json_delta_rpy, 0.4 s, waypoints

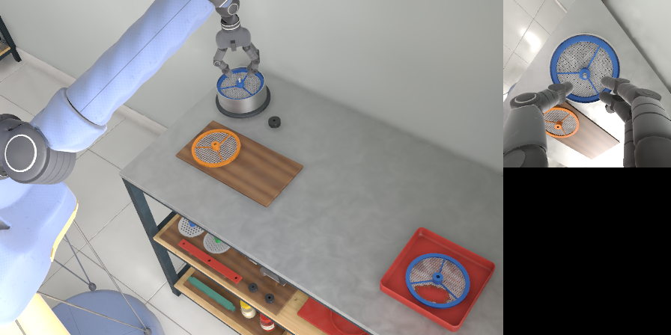R 802 -412 143, 1 0 -100, 38 -93 1, 47, tips 0 -36 176, 15 34 178, -15 34 178. Base. Camera -594 -1150 1458, 58 31 -75, 35 -93 -12

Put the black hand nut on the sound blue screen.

{"arm": {"position": {"x": -70.0, "y": -117.1, "z": -3.5}, "rotation": {"roll": -0.1, "pitch": 0.5, "yaw": -4.0}, "grip": 0.33, "thumb": {"thumb_x": 0.0, "thumb_y": -1.6, "thumb_z": -0.1}, "index": {"index_x": 0.0, "index_y": 2.0, "index_z": -0.1}, "middle": {"middle_x": 0.0, "middle_y": 2.0, "middle_z": -0.1}}, "base": {"forward": 0.0, "left": 0.1, "turn_left": 0.0}}
